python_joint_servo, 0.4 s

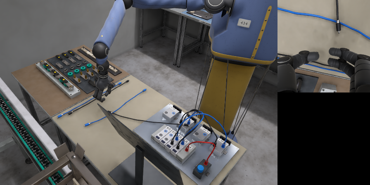R joints 29 87 -51 93 -69 -8 109, 513 -809 72, -1 -6 -100, 97 -25 1, 22, tips 0 -23 159, 15 22 160, -15 22 160. Torso joints 871. Base. Camera 1529 -246 1087, -73 -23 -65, -31 95 2
arm.servo_j([0.501, 1.516, -0.885, 1.622, -1.202, -0.135, 1.901])
arm.gripper.move(0.022)
arm.move_thumb(0.000, -0.023, 0.159)
arm.move_index(0.015, 0.022, 0.160)
arm.move_middle(-0.015, 0.022, 0.160)
torso.move(0.871)
base.move(0.000, 0.000, 0.000)

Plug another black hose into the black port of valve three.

arm.servo_j([0.620, 1.488, -0.977, 1.619, -1.231, -0.151, 1.888])
arm.move_middle(-0.015, 0.021, 0.160)
